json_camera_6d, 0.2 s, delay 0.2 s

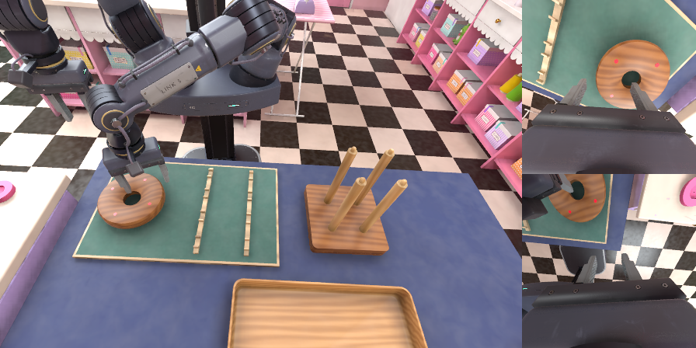R -424 -140 594, -6 62 78, -98 10 -15, 45. L -286 20 634, -5 62 78, -91 29 -29, 82. Camera 610, 6 -62 -79
{"right": {"position": [-0.424, -0.140, 0.594], "rotation": [0.171, 0.780, -0.602, -0.984, 0.099, -0.150], "gripper": 0.045}, "left": {"position": [-0.286, 0.020, 0.634], "rotation": [0.403, 0.730, -0.553, -0.914, 0.287, -0.288], "gripper": 0.082}}

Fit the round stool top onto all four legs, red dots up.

{"right": {"position": [-0.424, -0.140, 0.594], "rotation": [0.171, 0.780, -0.602, -0.984, 0.100, -0.150], "gripper": 0.045}, "left": {"position": [-0.288, 0.026, 0.639], "rotation": [0.399, 0.739, -0.544, -0.915, 0.279, -0.291], "gripper": 0.082}}
